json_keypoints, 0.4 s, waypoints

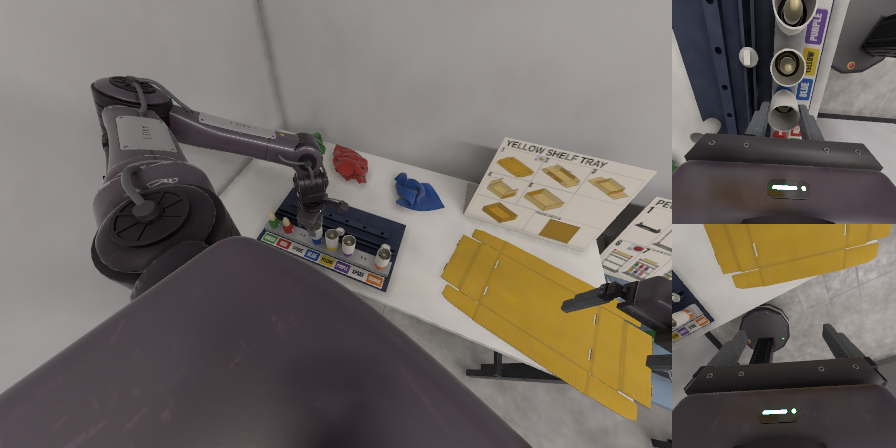R 453 -239 1140, 0 0 -100, 0 -100 0, 110. L 336 363 929, 0 0 -100, -93 -36 0, 41. Base. Head 44 57. Camera 106 50 1542, 39 38 -84, 69 -72 0
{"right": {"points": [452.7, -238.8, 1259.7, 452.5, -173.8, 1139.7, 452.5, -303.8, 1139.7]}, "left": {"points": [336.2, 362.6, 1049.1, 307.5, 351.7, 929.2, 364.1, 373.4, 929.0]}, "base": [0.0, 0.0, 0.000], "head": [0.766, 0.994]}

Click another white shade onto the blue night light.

{"right": {"points": [452.2, -239.0, 1259.9, 451.9, -174.0, 1139.9, 451.9, -304.0, 1139.8]}, "left": {"points": [335.4, 361.9, 1025.4, 311.5, 352.6, 905.4, 359.2, 370.9, 905.4]}, "base": [0.0, 0.1, 0.000], "head": [0.764, 0.994]}
